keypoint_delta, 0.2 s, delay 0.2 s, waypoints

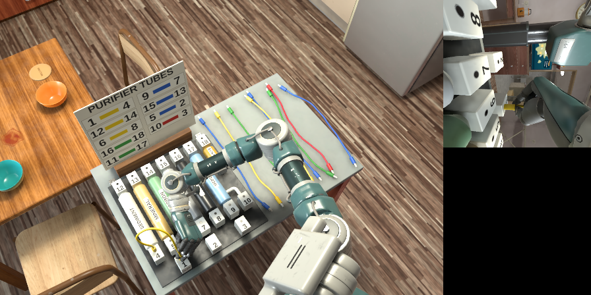R -125 1210 327, -36 64 -68, 77 -20 -60, 0, tips 7 42 121, 16 53 126, 7 44 67, -10 42 59, -22 41 54. Base. Camera 2092, 0 87 50, 100 1 0

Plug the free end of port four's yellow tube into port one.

R500497504484506512515499489t511480504i499515499m499500507r500498505l501498507 B500500500
